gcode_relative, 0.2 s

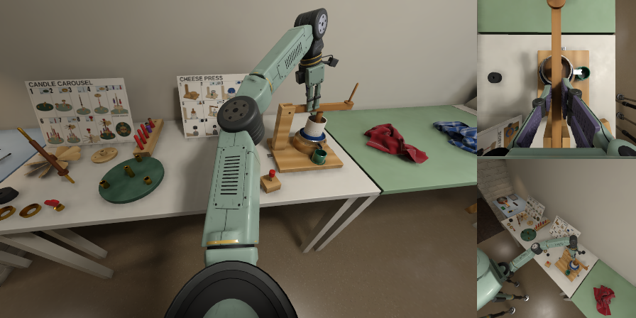R 802 -349 232, 0 -32 -95, -100 -1 0, 15. Base. Head -6 43. Camera 238 -8 501, 72 -7 -69, -10 -99 0

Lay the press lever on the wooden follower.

G91 G1 X-0.3 Y4.6 Z-1.5 A0.0 B0.0 C0.0 S7.7
